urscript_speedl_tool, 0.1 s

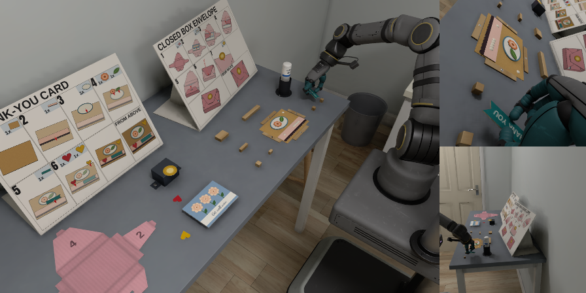R 324 737 1047, 0 100 0, -90 0 -44, 5, tips 15 26 91, 15 51 92, 5 37 53. Base. Camera 765, 0 69 73, 100 0 0

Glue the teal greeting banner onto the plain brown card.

speedl(in_tool([0.143, 0.030, -0.141, 0.00, -0.02, -0.95]), a=5)
rq_move(255)
set_thumb([0.000, 0.000, 0.000])
set_index([0.000, 0.000, 0.000])
set_middle([0.000, 0.000, 0.000])
set_base([0.000, 0.000, 0.00])
